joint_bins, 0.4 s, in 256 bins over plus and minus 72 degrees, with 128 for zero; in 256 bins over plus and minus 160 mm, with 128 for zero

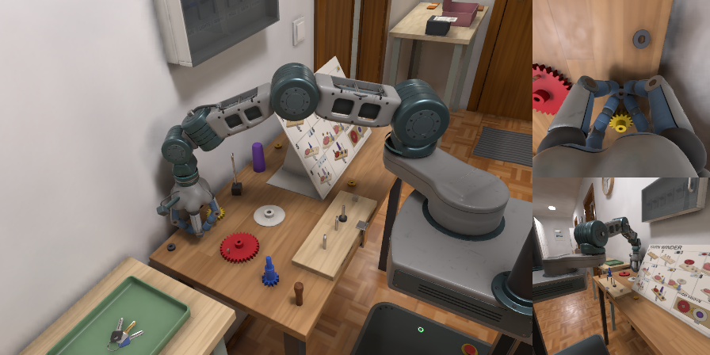R joints 30 -60 68 52 0 60 75, 653 183 778, 0 0 -100, 71 -71 0, 19, tips 0 -19 157, 19 0 157, 0 19 158, -19 0 157. Torso joints 577. Base. Camera 56 713 1500, 45 -66 -60, -85 -52 -7

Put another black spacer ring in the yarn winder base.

129 127 126 129 128 129 128 26 128 128 128 128 128 128 128 128 128 128 128 128 128 128 128 128
